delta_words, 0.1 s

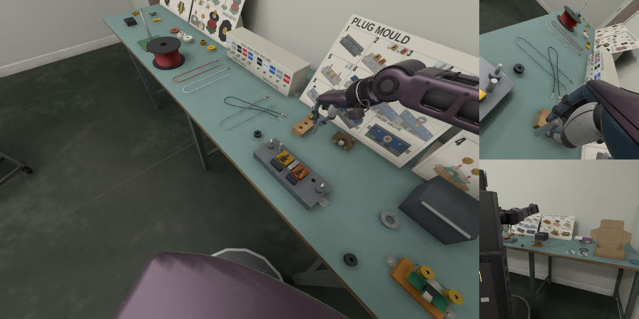R 230 379 382, 1 100 1, -57 0 82, 3, tips 12 32 104, 20 47 106, 5 48 105, -8 34 48, -18 34 44. Base. Camera 499, 0 84 55, 100 0 0

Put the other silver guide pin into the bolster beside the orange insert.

R left 7 up 1 near 57 tipnear 1 ccw 8 close 3t502513495i498492497m500493497r500500500l500501499 B500500500
